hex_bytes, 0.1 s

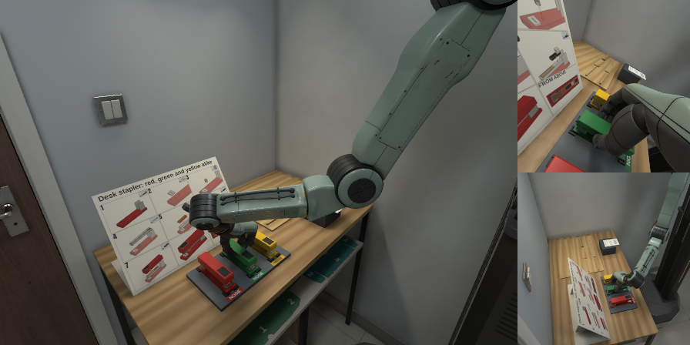R -84 540 642, -10 99 14, 69 -3 72, 30, tips 20 32 149, 31 81 150, 9 80 149, -13 51 68. Base. Camera 1383, -1 41 91, 100 2 0

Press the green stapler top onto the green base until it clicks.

800800800800800800BD480080080080080080080280E7FB800800800800800800
